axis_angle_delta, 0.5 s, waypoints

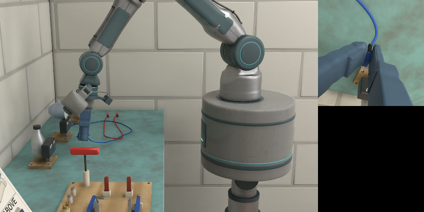R 569 238 73, 12 10 -99, -20 98 7, 8. Base. Camera 199 1621 552, 8 -96 -26, -100 -8 0

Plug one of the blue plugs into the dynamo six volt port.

position: 3.6 4.5 -1.9; rotation: 0.18 0.72 -0.67 11.4; gripper: 0.0
base: 0.0 0.0 0.0
